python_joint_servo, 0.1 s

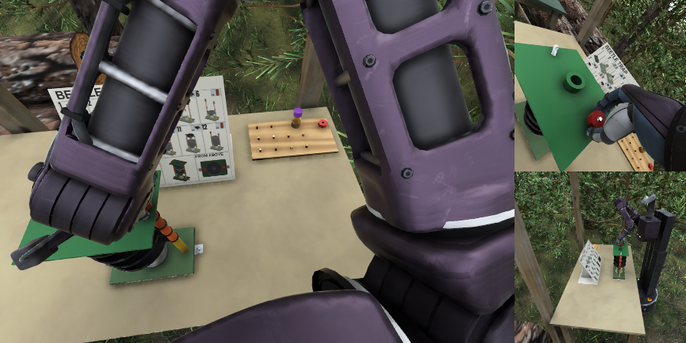R joints 132 0 -112 133 74 -67 129, 337 85 289, 0 0 -100, 99 15 0, 26, tips 13 19 105, 20 57 106, 5 57 105, -8 34 56, -18 32 50. Torso joints 663. Base. Camera 116 -27 631, 51 -20 -84, -37 -93 0
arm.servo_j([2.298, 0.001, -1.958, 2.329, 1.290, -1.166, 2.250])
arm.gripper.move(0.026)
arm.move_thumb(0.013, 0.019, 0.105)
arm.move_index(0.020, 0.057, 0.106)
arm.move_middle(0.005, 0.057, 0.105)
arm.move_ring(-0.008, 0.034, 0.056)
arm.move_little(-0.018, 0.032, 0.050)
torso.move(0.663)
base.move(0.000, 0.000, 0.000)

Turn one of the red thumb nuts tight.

arm.gripper.move(0.007)
arm.move_thumb(0.018, 0.062, 0.082)
arm.move_index(0.018, 0.038, 0.098)
arm.move_middle(0.004, 0.039, 0.096)
arm.move_ring(-0.008, 0.034, 0.054)
arm.move_little(-0.017, 0.032, 0.048)
